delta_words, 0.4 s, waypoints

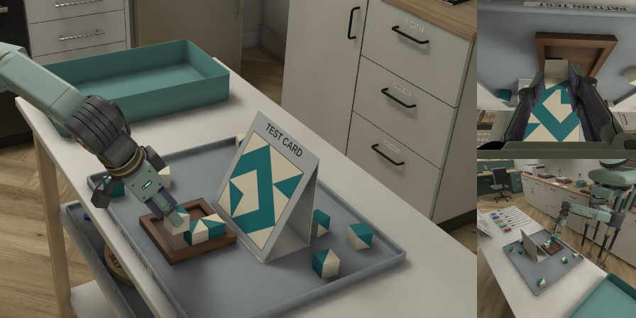R -95 727 968, 42 86 28, -55 0 84, 34. Base. Camera 828, 2 53 85, 100 -4 0

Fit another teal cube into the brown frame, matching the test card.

R down 2 near 3 tipaway 1 cw 2 tipright 2 close 34 B500500500
